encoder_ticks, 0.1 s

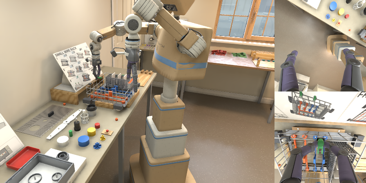R joints 92 20 -114 53 -72 15 -116, 497 -299 148, 0 1 -100, -49 -87 0, 9, tips 0 -12 145, 0 14 145. L joints 130 -12 103 94 84 38 -79, 370 422 397, 0 0 -100, 0 -100 0, 126, tips 0 75 146, 0 -74 147. Torso joints 646. Base. Camera 529 1186 725, -21 -88 -43, -98 22 3
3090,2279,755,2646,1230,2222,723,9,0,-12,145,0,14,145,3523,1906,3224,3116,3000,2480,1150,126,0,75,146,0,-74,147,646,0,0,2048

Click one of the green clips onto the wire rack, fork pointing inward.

3078,2273,749,2630,1242,2223,718,0,0,9,134,0,-17,127,3522,1907,3225,3114,3000,2480,1152,126,0,75,146,0,-74,147,646,0,0,2048
